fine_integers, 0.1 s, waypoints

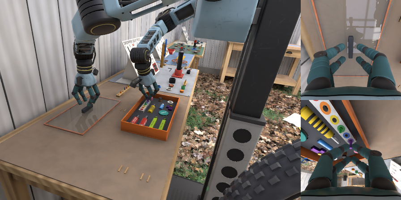R 297 -100 59, -17 -35 -92, 90 -44 0, 3, tips 19 -10 131, 19 9 131, -19 7 130, -19 -7 130. L 522 104 54, 0 0 -100, -100 -5 0, 26, tips 18 21 131, 19 -21 131, -19 -21 131, -19 21 131. Base. Camera 36 707 422, 28 -86 -42, -94 -34 8
29712,-10002,5863,24552,15223,-4912,262,1854,-955,13092,1857,927,13108,-1857,737,13039,-1857,-724,13023,52174,10361,5381,-22786,21627,-41,2579,1834,2101,13124,1857,-2097,13117,-1857,-2136,13112,-1857,2134,13091,0,0,0

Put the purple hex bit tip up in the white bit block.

29729,-10026,5651,24732,15233,-4862,0,1854,-759,13035,1857,572,12984,-1857,657,12986,-1857,-634,12979,52172,10395,5451,-22849,21528,67,2532,1834,2121,13130,1857,-2088,13122,-1857,-2188,13132,-1857,2125,13096,-11,14,1
